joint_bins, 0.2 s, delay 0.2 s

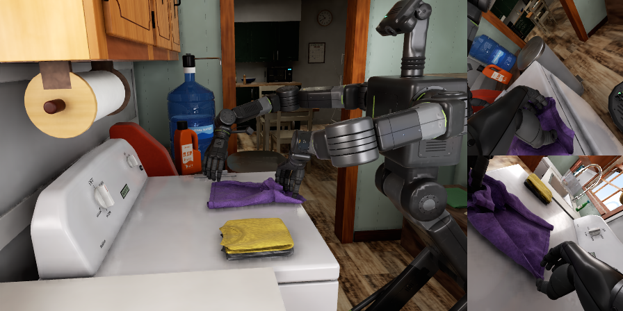R joints 88 36 -100 65 124 -51 -66, 595 -172 940, 14 0 -99, 21 98 3, 25, tips 15 27 124, 21 67 125, 4 68 125, -13 68 122, -28 70 109. L joints 86 28 -104 116 69 -41 5, 349 -42 918, 12 0 -99, -4 100 0, 52, tips 15 -14 125, 21 -82 126, 4 -82 125, -12 -76 121, -28 -78 109. Torso joints 331. Base. Camera 593 1048 1353, -4 -96 -26, -100 5 -2

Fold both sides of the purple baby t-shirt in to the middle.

124 127 129 126 127 130 126 70 128 128 128 128 128 128 128 128 128 128 128 128 128 128 128 128 128 128 128 128 128 128 138 128 128 128 128 128 128 128 128 128 128 128 128 128 128 128 128 128 128 128
